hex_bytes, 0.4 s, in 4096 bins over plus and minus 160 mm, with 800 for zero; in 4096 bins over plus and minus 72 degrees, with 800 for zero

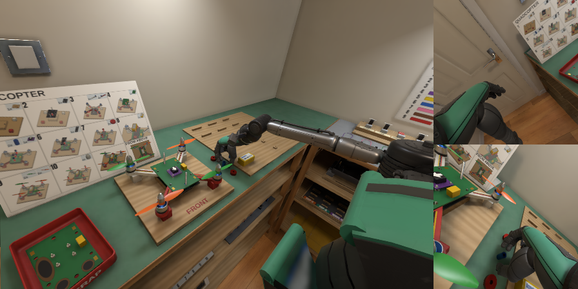R 72 414 549, 0 100 -1, -70 1 72, 33, tips 15 23 124, 24 71 125, 6 71 125, -10 40 66, -21 39 60. L -463 216 -38, -1 100 1, 71 1 -71, 96, tips 15 12 123, 21 -106 124, 4 -106 125, -13 -107 122, -28 -104 102. Base. Head -46 26. Camera 1301, 5 52 85, 99 -10 0

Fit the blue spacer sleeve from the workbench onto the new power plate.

8047FD80A800800800BF97FE8428008007BE8008007BE7FF800800800800800800800800800800800800000800800800800800800800800800800800800800800800800800800800800
